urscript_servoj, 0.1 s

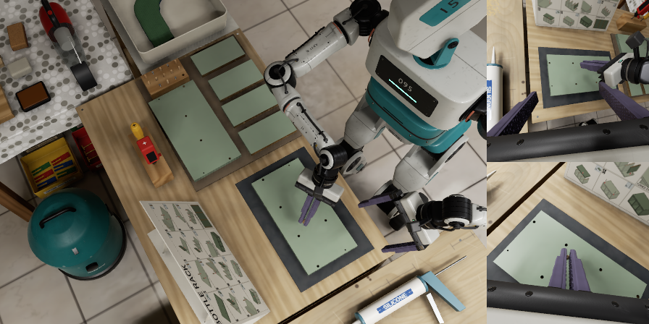R joints 77 12 -83 93 50 -81 -116, 548 43 83, 48 14 -87, 29 -96 0, 6. L joints 71 69 -50 121 97 -78 -136, 456 212 232, 36 -44 -82, -19 -90 40, 128. Torso joints 329. Base. Camera 937 314 1628, -22 -32 -92, -75 66 -5
servoj([1.3381, 0.2049, -1.4459, 1.6164, 0.8765, -1.4164, -2.0323]) # right
rq_move(243) # right
servoj([1.2455, 1.2082, -0.8697, 2.1059, 1.6844, -1.3610, -2.3722]) # left
rq_move(0) # left
set_torso([0.329])
set_base([0.000, 0.000, 0.0000])

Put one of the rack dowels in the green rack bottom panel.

servoj([1.3382, 0.1981, -1.4461, 1.6088, 0.8749, -1.4090, -2.0362]) # right
rq_move(255) # right
servoj([1.2446, 1.2088, -0.8693, 2.1057, 1.6852, -1.3599, -2.3730]) # left
